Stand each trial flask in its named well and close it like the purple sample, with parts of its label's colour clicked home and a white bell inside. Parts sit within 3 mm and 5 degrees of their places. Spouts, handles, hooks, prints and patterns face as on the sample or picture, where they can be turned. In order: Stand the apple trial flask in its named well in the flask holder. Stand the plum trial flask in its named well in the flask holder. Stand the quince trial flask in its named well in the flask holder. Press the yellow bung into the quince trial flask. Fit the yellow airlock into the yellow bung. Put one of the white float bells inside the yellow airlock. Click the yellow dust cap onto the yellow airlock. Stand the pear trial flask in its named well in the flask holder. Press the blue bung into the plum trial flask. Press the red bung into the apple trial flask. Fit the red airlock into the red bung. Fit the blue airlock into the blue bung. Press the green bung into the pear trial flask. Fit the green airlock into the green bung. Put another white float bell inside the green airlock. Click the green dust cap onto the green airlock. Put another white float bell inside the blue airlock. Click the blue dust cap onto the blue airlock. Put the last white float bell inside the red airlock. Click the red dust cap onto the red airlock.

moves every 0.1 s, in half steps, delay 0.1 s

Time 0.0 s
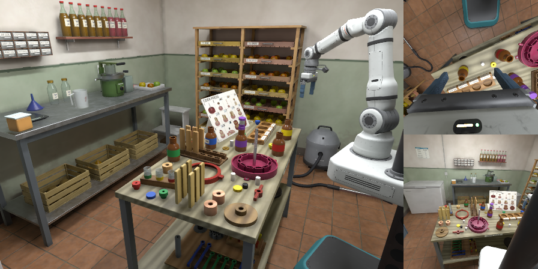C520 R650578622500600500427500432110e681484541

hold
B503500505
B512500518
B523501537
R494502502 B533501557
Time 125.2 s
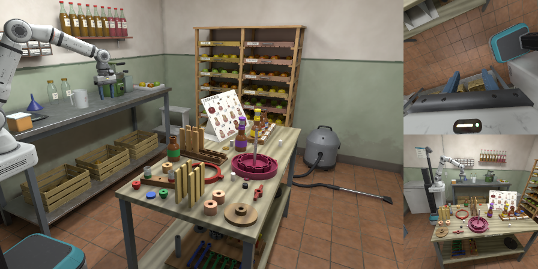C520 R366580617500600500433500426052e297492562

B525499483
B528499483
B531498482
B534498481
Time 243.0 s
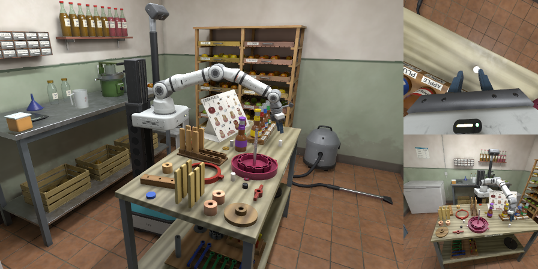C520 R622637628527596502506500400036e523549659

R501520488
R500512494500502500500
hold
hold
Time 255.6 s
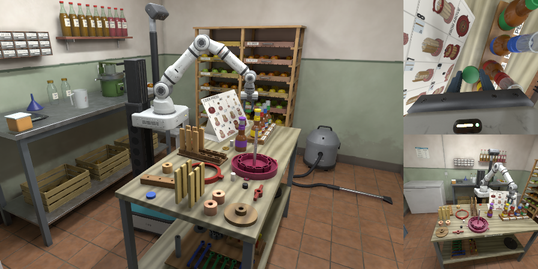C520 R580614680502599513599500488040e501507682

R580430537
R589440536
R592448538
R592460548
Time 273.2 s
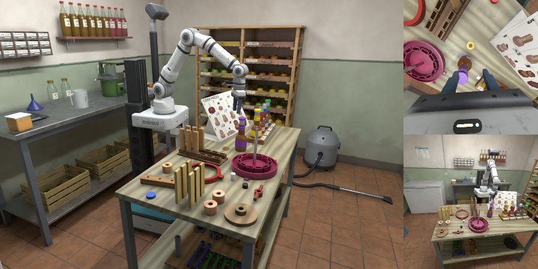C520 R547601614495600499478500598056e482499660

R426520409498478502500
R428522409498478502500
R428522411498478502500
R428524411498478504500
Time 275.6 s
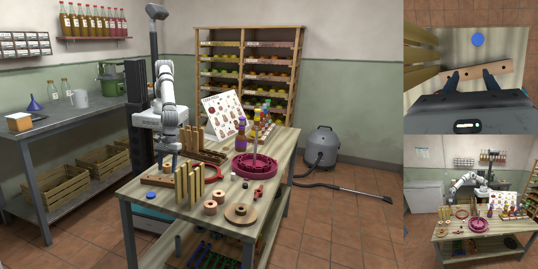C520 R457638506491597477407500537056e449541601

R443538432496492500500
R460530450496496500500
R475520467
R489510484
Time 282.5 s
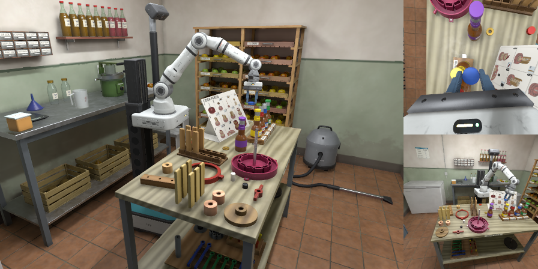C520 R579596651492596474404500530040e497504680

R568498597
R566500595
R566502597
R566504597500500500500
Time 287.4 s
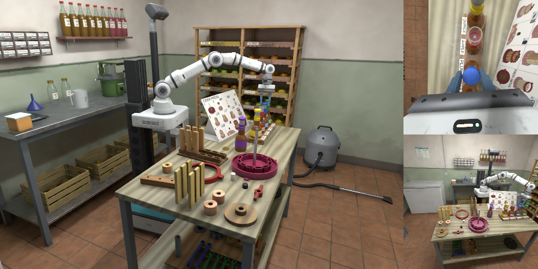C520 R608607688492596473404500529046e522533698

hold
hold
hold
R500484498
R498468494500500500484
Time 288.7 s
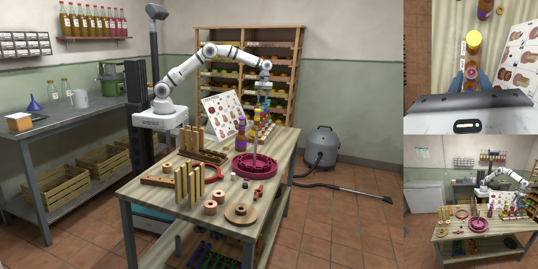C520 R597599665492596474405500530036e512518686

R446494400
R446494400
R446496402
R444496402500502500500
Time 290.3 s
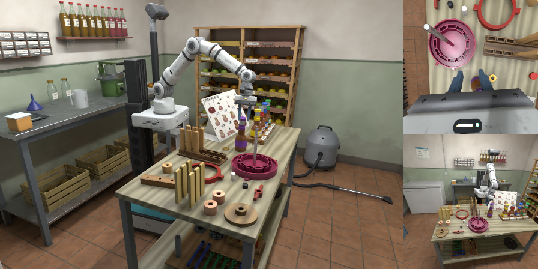C520 R554605583491596475406500534036e491511649

R466542402498502500500
R466546402498502500500
R470550403
R472554403500502500500
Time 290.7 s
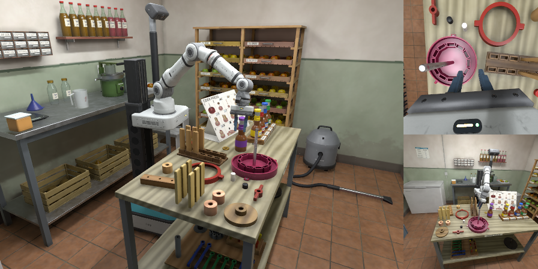C520 R546613562490596474407500536036e491520637

R474556405
R474558407
R476560409498502500500
R478562411
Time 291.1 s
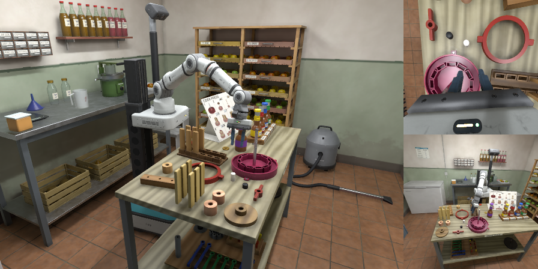C520 R541624543490596475407499536036e491534624

R481562419
R485556431
R490542454
R495528470
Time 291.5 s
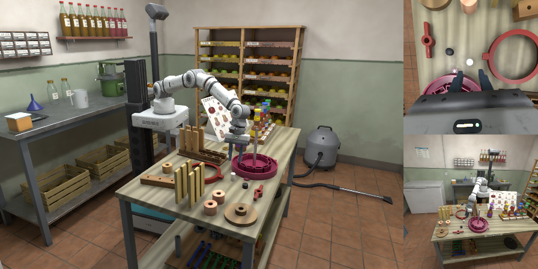C520 R537637526489596475407499537036e491554614

R499516486
R498510494
hold
hold
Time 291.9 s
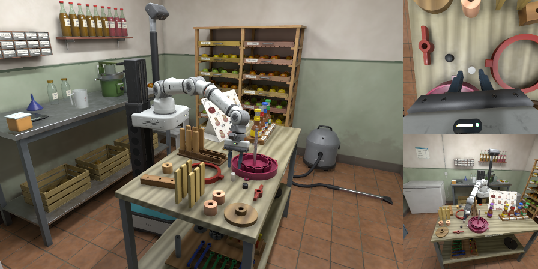C520 R536641522489596475407500537036e490562611

hold
R498512498
R496524496
R494534494
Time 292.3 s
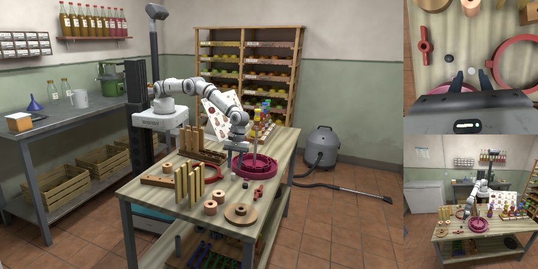C520 R535643522489596474407500537036e490562611

R496532494
R496526496
R498516498
hold
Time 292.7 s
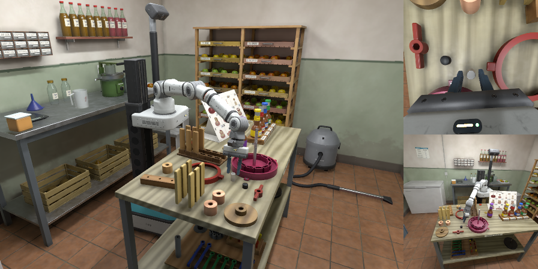C520 R535649521489596474407500537036e490567610

hold
hold
R500500500500500500483
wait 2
R500498500
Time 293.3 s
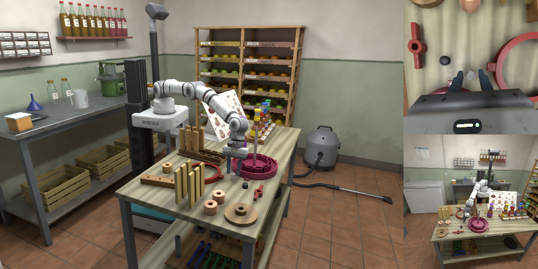C520 R535650521489596474407500537035e490568610

hold
hold
hold
hold
R502480504
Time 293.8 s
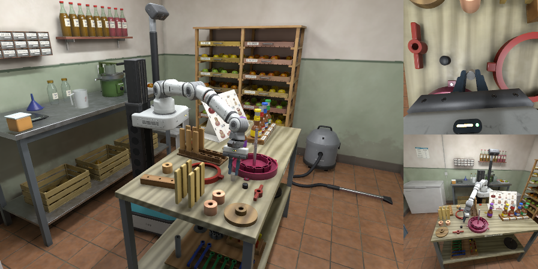C520 R535649521489596474407500537021e490568610

R505456512
R513428529500502498500
R520414547
R525406561500502500500
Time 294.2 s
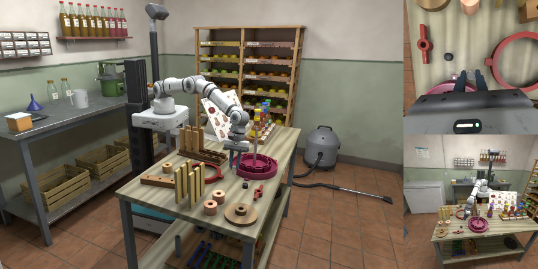C520 R536640525490596475408500538021e491560612

R529408571500504502500
R531412575
R533414577500504500500
R535418582
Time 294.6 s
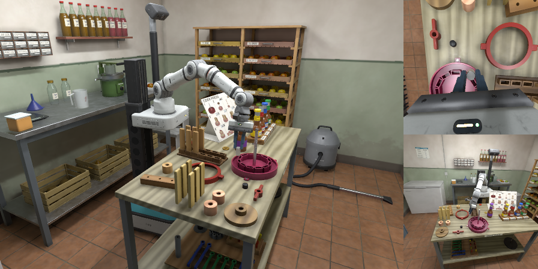C520 R543621539489596474408500540021e492540621

R534424586502504500500
R538430590502504500500
R540436592502504500500
R542442596500504500500
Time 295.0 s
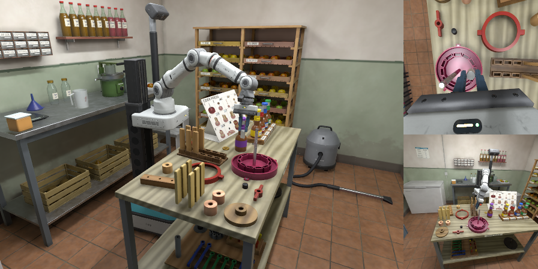C520 R550606557489596475409500542021e493526633

R542450600
R542458602502504500500
R544462604502504500500
R546468606
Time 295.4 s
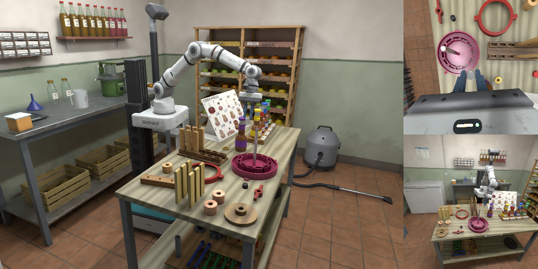C520 R559596577488596475411501545021e494517645

R545474608500504500500
R545480608
R545484608500504500500
R547486608
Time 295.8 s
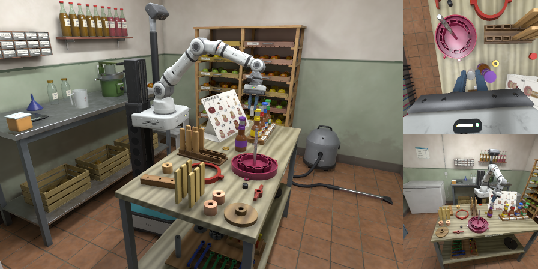C520 R569591599488596475412501547021e497512656

R547490610502504502500
R547492608
R547496610502504500500
R545498610
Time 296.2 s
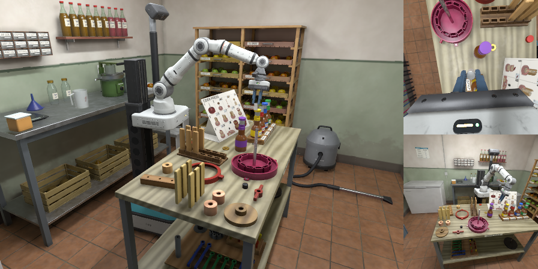C520 R579589621486596476413500549021e501511666

R545500610500504500500
R547500608500504500500
R547500610500504500500
R547500610
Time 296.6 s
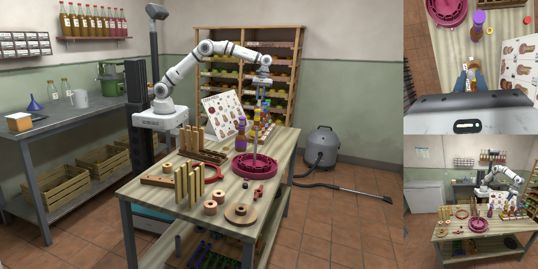C520 R588589644486596476414500551021e507514675

R545500608500502500500
R544502600502502500500
R538502590
R527506567
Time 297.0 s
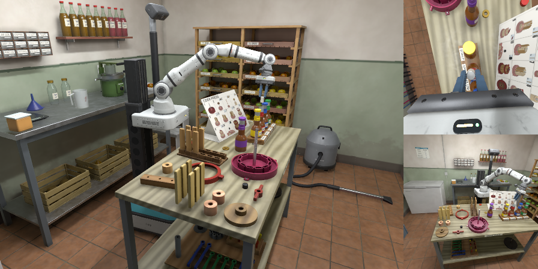C520 R598589665485596476415500553021e514520685

R516510543500502500500
R507512518
R504510506
hold
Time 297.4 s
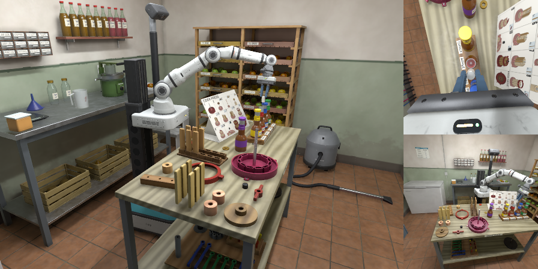C520 R601591673485596477415500553021e517525690

hold
hold
R489508486
R481518473
R479526471
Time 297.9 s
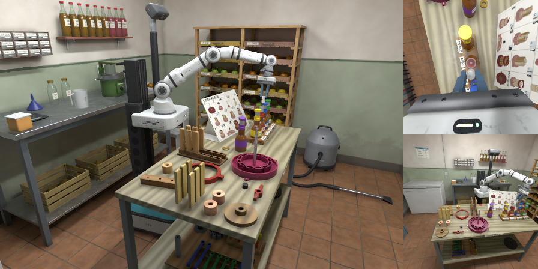C520 R601592672485596477415500553021e517525689

R487532481
R494532492
R498530496
R498530498
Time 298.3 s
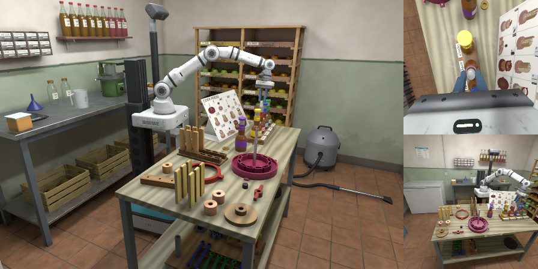C520 R598598668485596477415500553021e516523687

R498534500
R500528502
R500520500
R500510500
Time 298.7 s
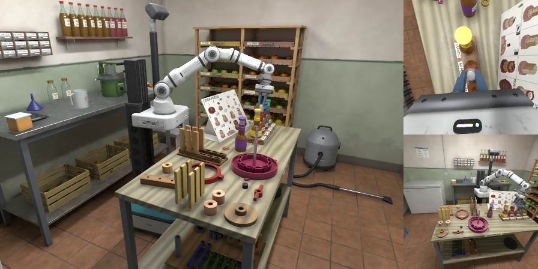C520 R597605668485596477415500553021e517524687

hold
hold
R498502500500500500508
hold
hold
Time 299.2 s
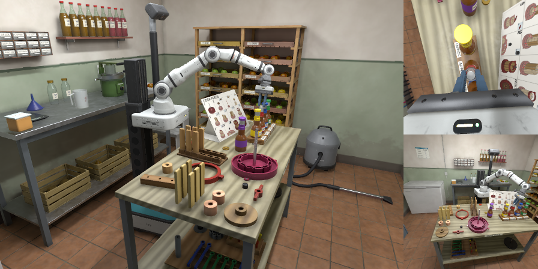C520 R598606668485596477415500553021e517525687

R500502500
hold
hold
hold
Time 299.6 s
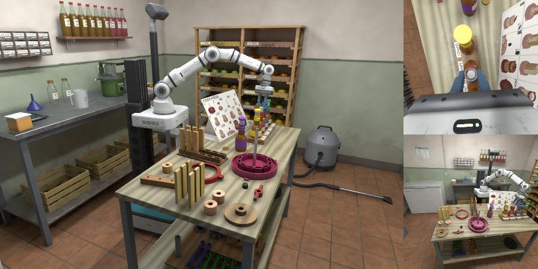C520 R597606668485596477415500553029e517525687

hold
hold
R498484498
R492466496500502500527
R465458483500510500500
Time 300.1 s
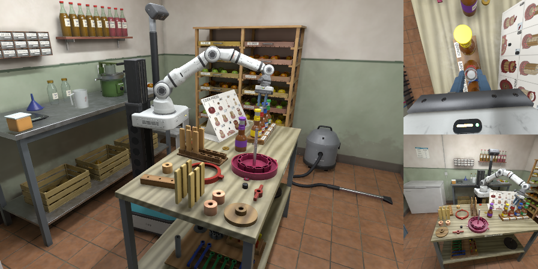C520 R597605668485596477415500553029e516524687

R435466469500518500500
R412478458500526500500
R400488454500532500500
R396496452500538500500
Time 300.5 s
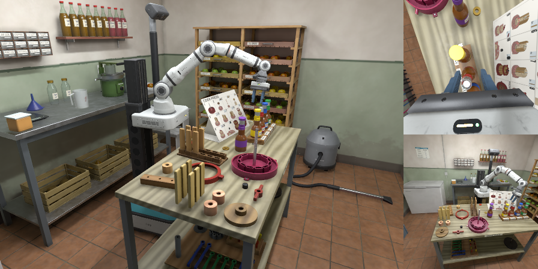C520 R586598662483596478422500562051e508514684

R396498450500540500500
R396500450500540500500
R396502452500540502500
R396504452500538502500
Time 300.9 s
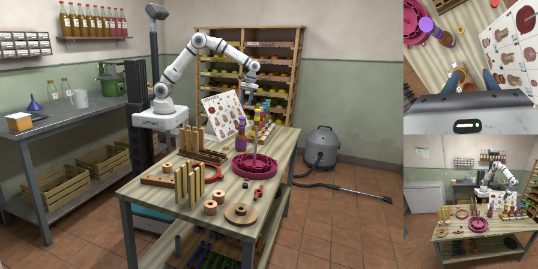C520 R565598652478596484442501581056e495503679

R396508454500538502500
R396514456500538500500
R396522460500540500500
R395530466500540502500
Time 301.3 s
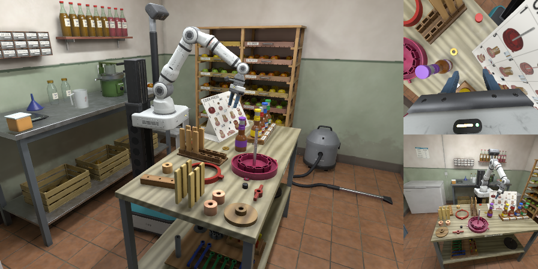C520 R543600643475596491466500594056e483496675

R397536470500538502500
R401546474500538500500
R403554480500538500500
R407562484500540502500
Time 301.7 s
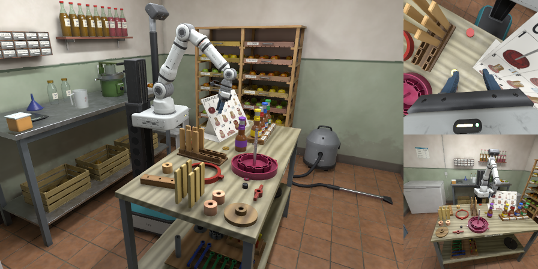C520 R522608636473596498493500600056e475492671

R410568488500540502500
R414574492500538500500
R418576497500538500500
R422580499500538500500
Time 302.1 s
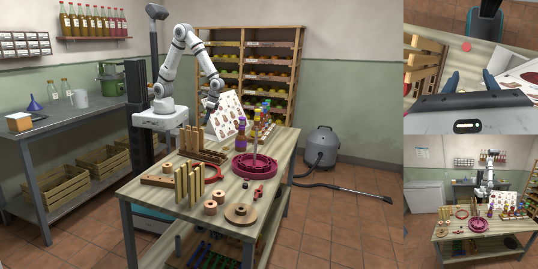C520 R504622634473596506521500598056e472493665

R426582501498536500500
R436580501498528500500
R450572504500520500500
R468556503500512500500
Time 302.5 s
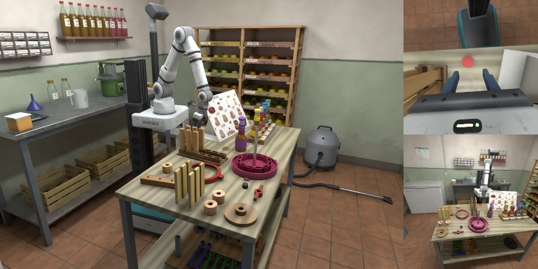C520 R489638634476596512544500590056e474498654

R482538501
R492522502
R496512502500500502500
hold
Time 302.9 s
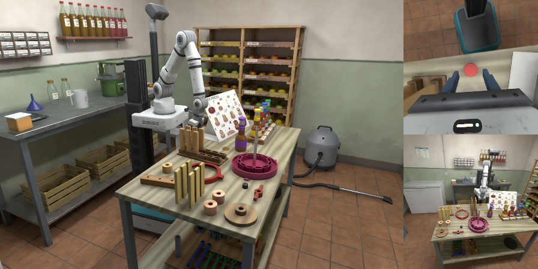C520 R484647635477596514549500587056e477503648

hold
R500500500
hold
hold
R498512500
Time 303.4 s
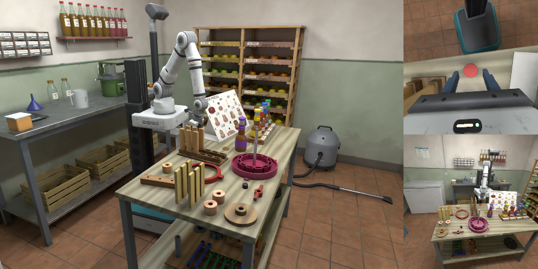C520 R484648635476596514549500587056e478503647

R496526502
R496536502
R496536502
R496528502
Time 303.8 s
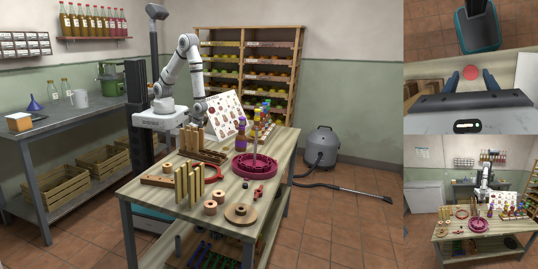C520 R483653635476596514549500587056e481506644

R498518502
hold
hold
hold
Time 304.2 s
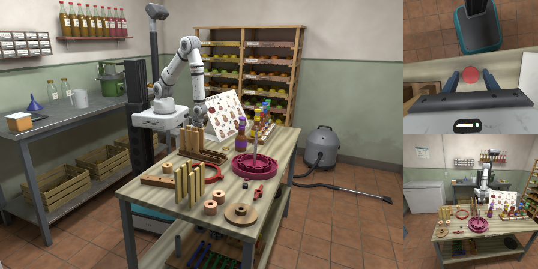C520 R483657635476596514549500587056e483510642

R498500500500500498477
hold
hold
hold
hold
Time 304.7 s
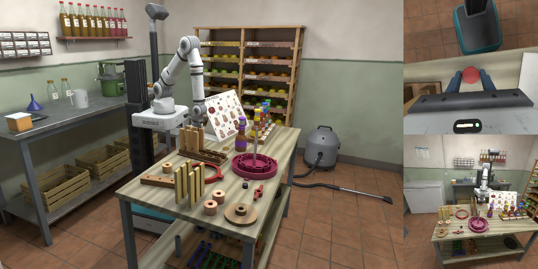C520 R483657635477596514549500587041e482509642

hold
R500500500500500500491
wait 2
R506482500
R516462499500502500500
R538440498
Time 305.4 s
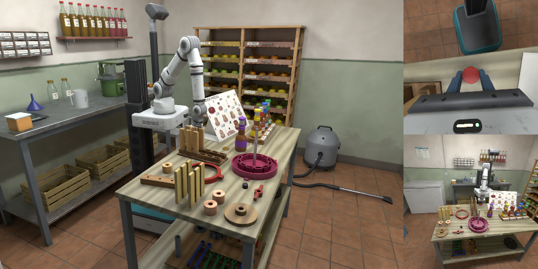C520 R483656635477596514549500587040e482509642

R558428498500502500500
R576422497500504502500
R584422500500506500500
R588422500502506500500
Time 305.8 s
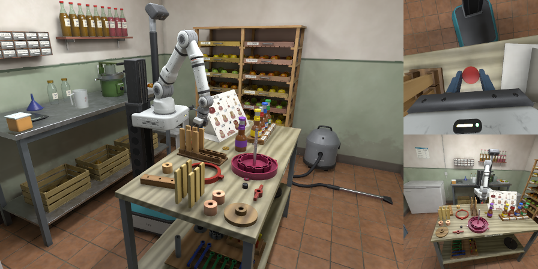C520 R494642635476596514551500586040e479501652

R590424500502504500500
R592426500500504500500
R592428502500506500500
R592430504500506500500
